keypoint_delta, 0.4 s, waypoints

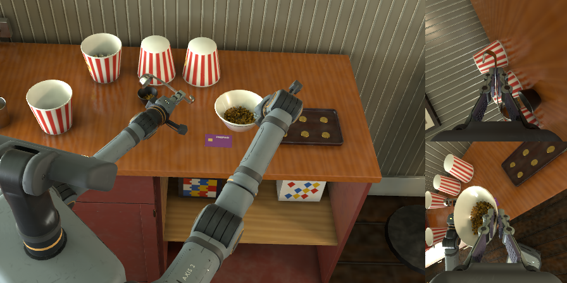R 176 986 988, -10 77 63, 74 48 -47, 7. L -55 1140 1224, 41 29 87, -42 90 -10, 2. Camera 2125, 3 74 67, 100 -4 0

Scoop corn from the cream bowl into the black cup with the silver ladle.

R502482488503502498493496505 L493422473531500482523507483
